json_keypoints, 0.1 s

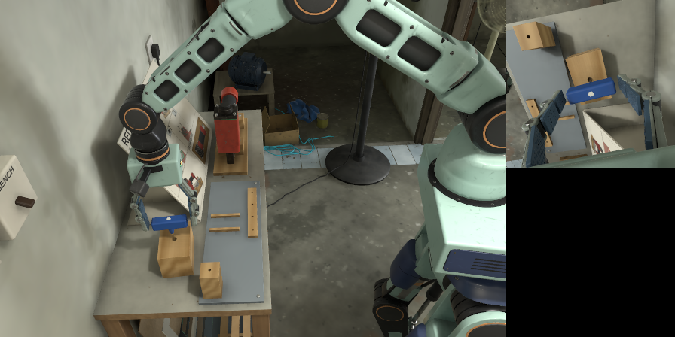R 619 66 133, 0 0 -100, 96 29 0, 92. Base. Camera 293 633 783, 17 -75 -64, -98 -19 -4
{"arm": {"points": [618.3, 65.2, 253.1, 565.0, 49.3, 132.9, 672.2, 82.0, 133.3]}, "base": [0.0, 0.0, 0.000]}

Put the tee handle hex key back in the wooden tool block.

{"arm": {"points": [617.6, 65.5, 254.1, 564.1, 49.6, 134.0, 671.2, 82.3, 134.1]}, "base": [0.0, -0.1, 0.000]}
